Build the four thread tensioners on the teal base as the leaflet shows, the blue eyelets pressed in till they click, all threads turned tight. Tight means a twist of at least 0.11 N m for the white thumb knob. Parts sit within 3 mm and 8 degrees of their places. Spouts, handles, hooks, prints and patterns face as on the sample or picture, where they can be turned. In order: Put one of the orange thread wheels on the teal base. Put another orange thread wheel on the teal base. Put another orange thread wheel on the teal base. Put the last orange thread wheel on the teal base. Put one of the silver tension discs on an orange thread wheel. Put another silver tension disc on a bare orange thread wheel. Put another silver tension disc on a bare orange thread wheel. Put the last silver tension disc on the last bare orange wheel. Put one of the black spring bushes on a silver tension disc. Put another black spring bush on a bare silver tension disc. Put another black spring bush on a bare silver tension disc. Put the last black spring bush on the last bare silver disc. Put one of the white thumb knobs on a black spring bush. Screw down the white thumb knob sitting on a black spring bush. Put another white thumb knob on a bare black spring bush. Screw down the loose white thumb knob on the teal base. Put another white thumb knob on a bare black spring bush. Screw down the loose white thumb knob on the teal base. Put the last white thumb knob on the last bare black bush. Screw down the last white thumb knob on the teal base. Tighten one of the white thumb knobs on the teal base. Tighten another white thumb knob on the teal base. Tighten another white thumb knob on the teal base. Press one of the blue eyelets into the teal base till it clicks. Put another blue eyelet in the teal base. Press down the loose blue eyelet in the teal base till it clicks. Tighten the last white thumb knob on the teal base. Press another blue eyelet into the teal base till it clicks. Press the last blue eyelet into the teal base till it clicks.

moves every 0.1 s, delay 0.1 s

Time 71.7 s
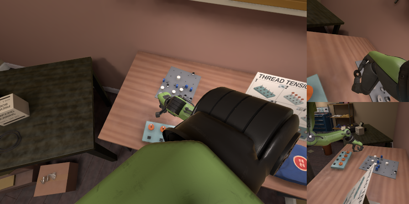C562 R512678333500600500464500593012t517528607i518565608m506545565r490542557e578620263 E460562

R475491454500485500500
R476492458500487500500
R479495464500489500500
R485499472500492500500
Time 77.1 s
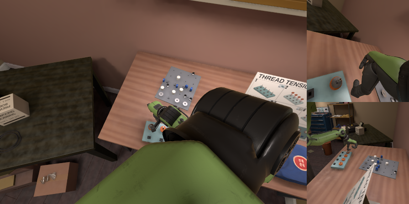C562 R505680328503600501453500588024t516520607i517574607m506544574r490540566e571624257 E460562

R515505547501511497500
R515505547501511498500
R515506547502511498500
R515506547501511497500
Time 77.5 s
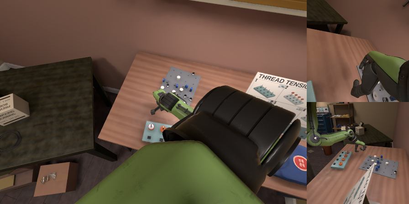C562 R511683348506600502468500595024t516520607i517574607m506544574r490540566e570624274 E460562

R513506541501510497500
R511507533501507498500
R508507521501504499500
R504506511
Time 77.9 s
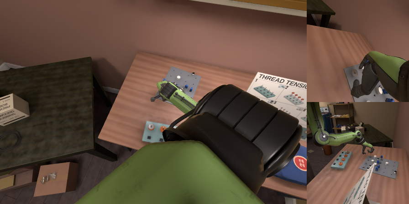C562 R516686362510600502479500598024t516520607i517574607m506544574r490540566e566625283 E460562

R502503504
hold
hold
R497505505500499500500
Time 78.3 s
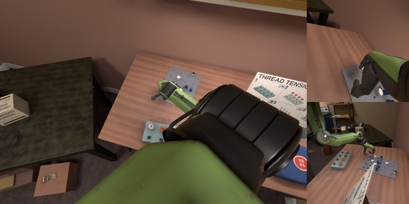C562 R517687363510599502479500598024t516520607i517574607m506544574r490540566e565625284 E460562

R495510510
R497512507500499499500
R500512503500498499500
R501510500
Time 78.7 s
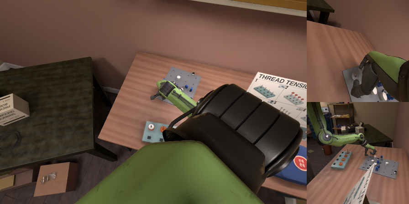C562 R516692366511599502477500597024t516520607i517574607m506544574r490540566e561626285 E460562

R501507500500499500500
R501505500
R500504500
hold
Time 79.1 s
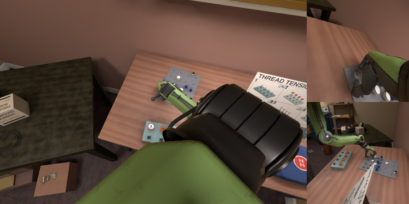C562 R516695366511599502476500597024t516520607i517574607m506544574r490540566e561626285 E460562

hold
hold
Rt501506499i500495500
hold
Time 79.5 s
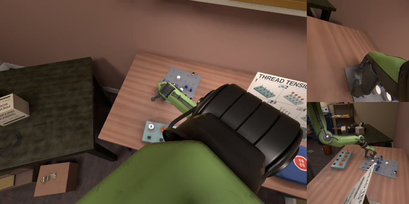C562 R516695366510599502476500597022t517521607i517573607m506544574r490540566e560626285 E460562

hold
Rt500502500i501495500
R500500500
Rt500501500i501495500
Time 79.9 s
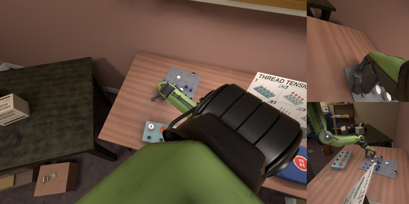C562 R516695366510599502476500597014t517526606i518566607m506544574r490540566e560626285 E460562

Rt500499500i499500500
Rt500501499i500498499m500500499r500500499
Rt500503499i500497499m500500497r500500497
Rt500502499
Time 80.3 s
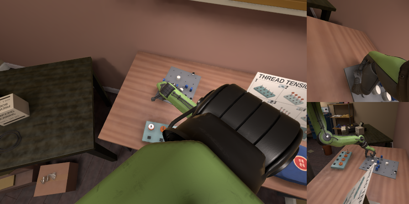C562 R516695366511599502476500597013t517526606i518565607m506544573r490540564e560626285 E460562

Rt500503500i500496499m500500497r500500497
Rm500500497r500500497
Rm500500497
Rm500500497r500500497
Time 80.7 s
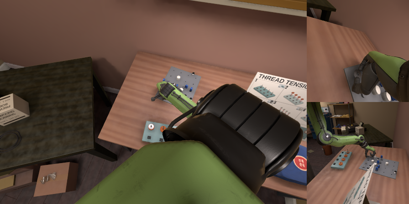C562 R516695366510599502476500597012t517527606i517565607m506544569r490540561e560626285 E460562

hold
Rm500500497r500501498
hold
hold
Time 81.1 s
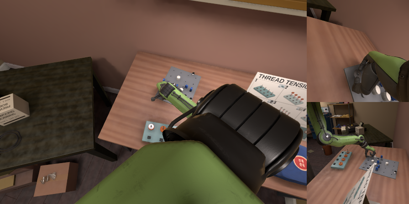C562 R516695366510599502476500597012t517527606i517565608m506544565r490541558e560626285 E460562

R500498500i501496499m500501499r500501499
R500491500500501500500
R501481495500502500500
R501472484500502501500
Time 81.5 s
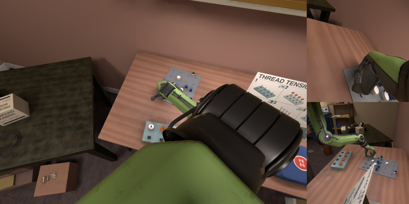C562 R516690365510599502478500597012t517527607i518565608m506545564r490542557e563625284 E460562

R501473470500499501500
R500480458500494501500
R500487451500490501500
R500491449499488501500
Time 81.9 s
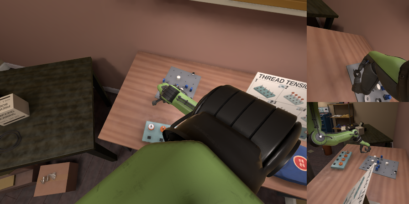C562 R516681349509600503470500596012t517527607i518565608m506545564r490542557e574622275 E460562

R499492449499487501500
R499491449499487502500
R499491448499487502500
R499491448499487501500
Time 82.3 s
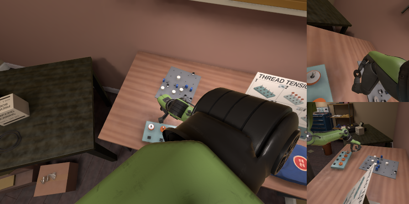C562 R516677327506600503452500588012t517527607i518565608m506545564r490542557e584616261 E460562

R500493452499488501500
R500495457499490501500
R500499468499493501500
R500503480500496501500
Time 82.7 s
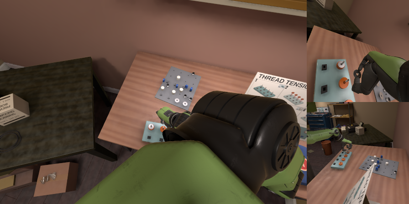C562 R516674310504600503439500580012t517527607i518565608m506545564r490542557e587611248 E460562

R500505489500498500500
hold
hold
hold
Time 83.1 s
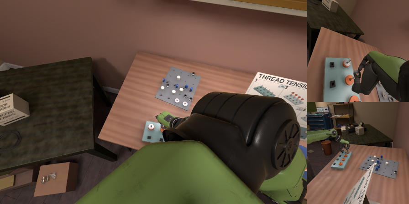C562 R516676307504600503438500578012t517527607i518565608m506545564r490542557e587610244 E460562

hold
R501504500
R502507501
R501508501
R500507500
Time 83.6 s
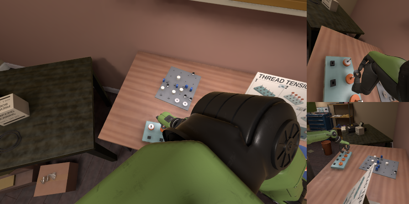C562 R516678308504600503438500578012t517527607i518565608m506545564r490542557e587610244 E460562

R500506500
R499504500
R499503500
R500503500
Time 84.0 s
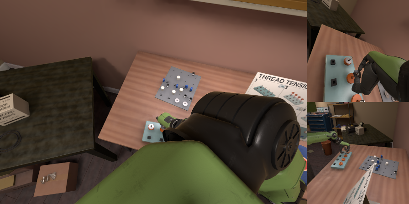C562 R516680308504600503438500578012t517527607i518565608m506545564r490542557e585611244 E460562

hold
hold
hold
R500506500
R500513500500501500500
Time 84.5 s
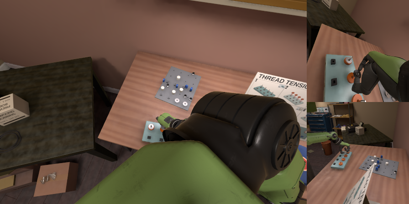C562 R516681308504600503438500578012t517527607i518565608m506545564r490542557e584612243 E460562

R499515500
R500513500
R500510500
R500506500
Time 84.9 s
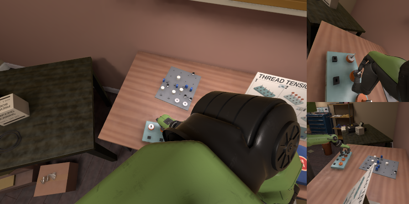C562 R516686308504600503439500579012t517527607i518565608m506545564r490542557e582613242 E460562

hold
hold
Ri500497499
Rt500501500i500499500
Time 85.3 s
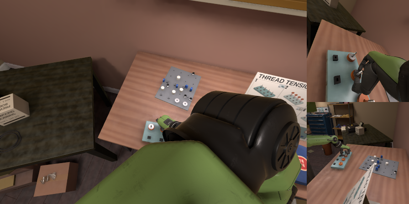C562 R516688308504600503439500579012t517527607i518565608m506545564r490542557e581614242 E460562

Rt500499500i500501500
Rt500497500i500502500
Rt500496501i500504500
Rt499495500i499505500
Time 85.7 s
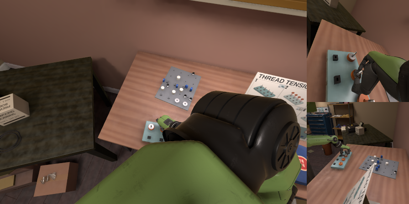C562 R516688308504600503439500579016t517525607i518567608m506545564r490542557e581614242 E460562

Rt499495500i499506500m500499504r500499504
Rm500499507r500499505
Rm500499507r500499506
Rm500500505r500499505
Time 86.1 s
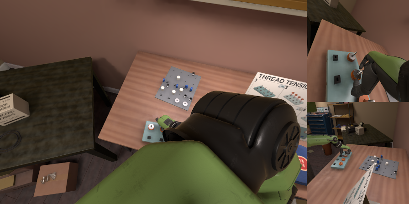C562 R516688308504600503439500579023t516520607i517573608m506543571r490541562e581614242 E460562

Rt500500499m500500503
Rr500500502
R500499500m500500501
R500494499
R500487501
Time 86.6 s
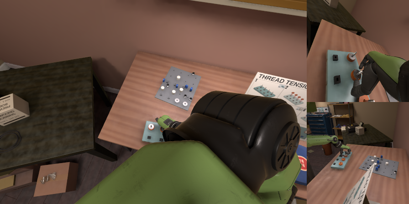C562 R516688308504600503439500579023t516520606i517573608m506543574r490540566e581614242 E460562

R498477508500502500500
R496472517499505500500
R492480531499509501500
R490491541500513501500
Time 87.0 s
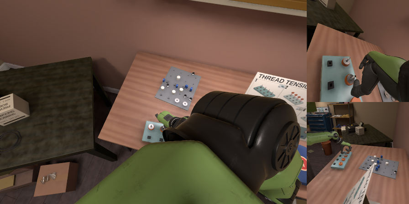C562 R515678313504600502443500582023t516520606i517573608m506543574r490540566e584614251 E460562

R490497541499513501500
R492499534500511501500
R495499523500507501500
R497499515500504500500
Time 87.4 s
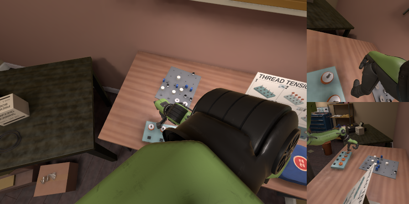C562 R511677328502600501458500591023t516520606i517573608m506543574r490540566e578620261 E460562

hold
R499499503
R500500501500500500500
hold
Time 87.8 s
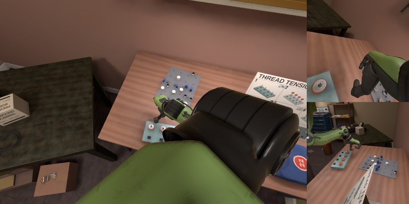C562 R510677331502600501460500592023t516520606i517573608m506543574r490540566e577621262 E460562

B500500499
B500500490
B500500474
R501499499 B500500456
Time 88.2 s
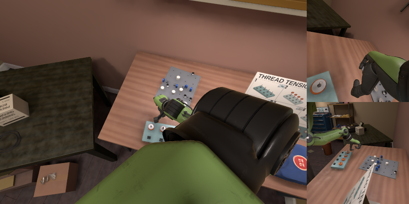C562 R511677331502600501460500592023t516520606i517573608m506543574r490540566e578621261 E460562

B500500444
B500500438
R501500500 B500500440
B500500449
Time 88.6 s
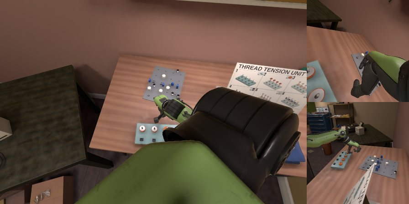C562 R511677331502600501460500592023t516520606i517573608m506543574r490540566e577621262 E460562

B500500464
R499500501 B500500482
R498500501
hold
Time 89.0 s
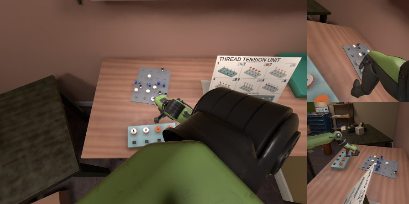C562 R511677331502600501460500592023t516520606i517573608m506543574r490540566e577621263 E460562

hold
hold
hold
R499502505500501500500
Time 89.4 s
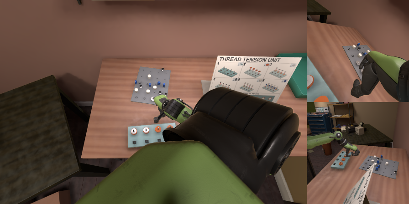C562 R511677331502600501460500592023t516520606i517573608m506543574r490540566e577621262 E460562

R497504511500503500500
R494507521500506501500
R492510530500508501500
R492512535500508501500
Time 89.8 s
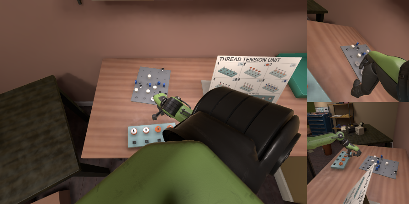C562 R509679338501600501466500594023t516520606i517573608m506543574r490540566e571624268 E460562

R492512536500508501500
R493512532500506501500
R495511525500504501500
R497509515
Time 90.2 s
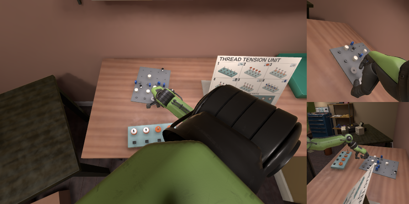C562 R505685352500600500476500597023t516520606i517573608m506543574r490540566e562627276 E460562

R499507507
R501504502
hold
hold
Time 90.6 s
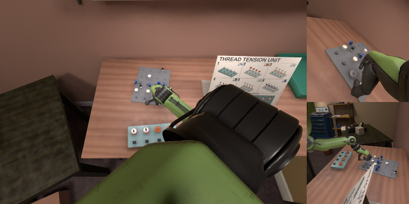C562 R505687355500600500477500597023t516520606i517573608m506543574r490540566e561628277 E460562

hold
R495505505
R492510509500499500500
R494512507500498499500
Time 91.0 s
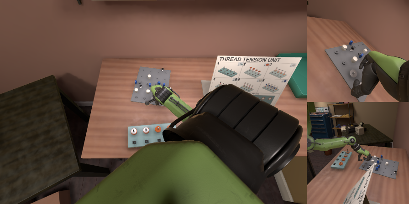C562 R504689357500600500477500597023t516520606i517573608m506543574r490540566e558629279 E460562

R498511503
R500510501500499500500
R500508500
R500505499
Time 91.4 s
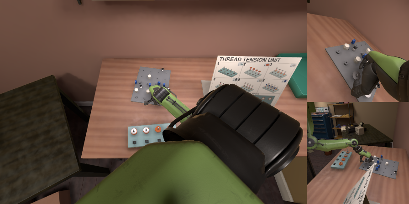C562 R503693358500600500475500597023t516520606i517573608m506543574r490540566e556629279 E460562

R500503500500499500500
hold
hold
hold
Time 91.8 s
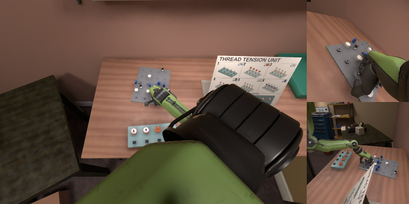C562 R503695358500600500474500597023t516520606i517573608m506543574r490540566e555629279 E460562

Rt501504501i501495500
hold
Rt501504500i501495500
Rt500503500i500495500
Ri500495500
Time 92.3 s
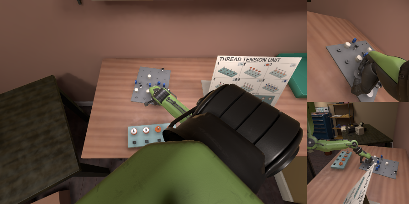C562 R503695358500600500474500597015t517525607i518567608m506543574r490540566e555629279 E460562

Rt500502500i500495500
Rt500499499i500499499
Rt500502499i500497498m500500499r500500499
Rt500503499i501497498m500500497r500500497
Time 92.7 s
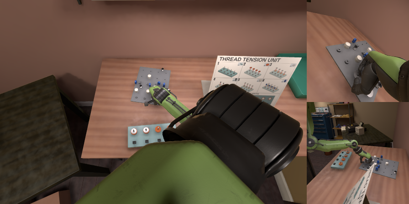C562 R503695358500600500474500596014t517525606i517565608m506543574r490540566e555629279 E460562

Rt500504499i501496498
Ri501495499m500500497r500500497
Rm500500497r500500497
Rm500500497
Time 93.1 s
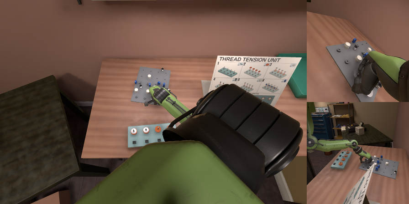C562 R503695358500600500474500596012t517527607i518565608m506543570r490540562e555629279 E460562

Rm500500497r500500497
hold
Rm500500497r500501498
hold
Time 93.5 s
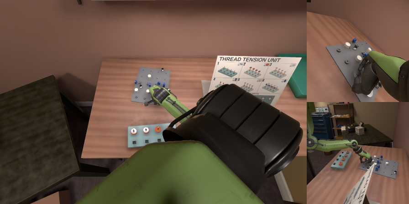C562 R503694358500600500474500596012t517527607i518565608m506543567r490540559e555629279 E460562

hold
R500498500500501500500m500501499r500501499
R500493500
R501483496500501500500
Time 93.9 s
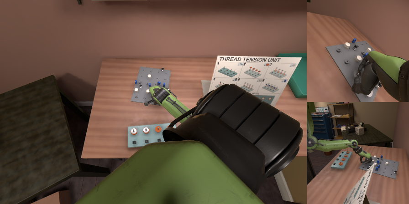C562 R503693358500600500475500597012t517527607i518565608m506544564r490542558e556629279 E460562

R502473488
R503472476500499500500
R504480465500495500500
R505487458500492500500
